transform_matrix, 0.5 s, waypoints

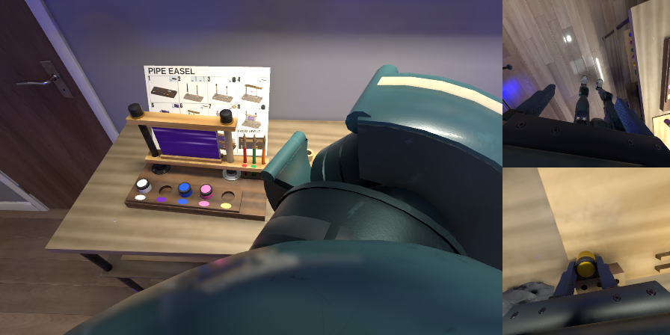R -56 -783 39, 0 0 -100, 84 54 0, 36. L 376 180 337, 0 0 -100, 0 -100 0, 110. Base. Head -56 48. Camera 73 -65 594, 37 -55 -74, -83 -56 0
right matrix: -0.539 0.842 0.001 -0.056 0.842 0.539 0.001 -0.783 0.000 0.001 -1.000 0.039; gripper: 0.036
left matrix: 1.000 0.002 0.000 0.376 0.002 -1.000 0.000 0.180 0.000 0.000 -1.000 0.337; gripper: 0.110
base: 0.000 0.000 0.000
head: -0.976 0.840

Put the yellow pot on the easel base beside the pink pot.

right matrix: -0.615 0.788 0.001 -0.046 0.788 0.615 0.001 -0.767 0.000 0.001 -1.000 0.065; gripper: 0.000
left matrix: 1.000 0.002 0.000 0.376 0.002 -1.000 0.000 0.180 0.000 0.000 -1.000 0.336
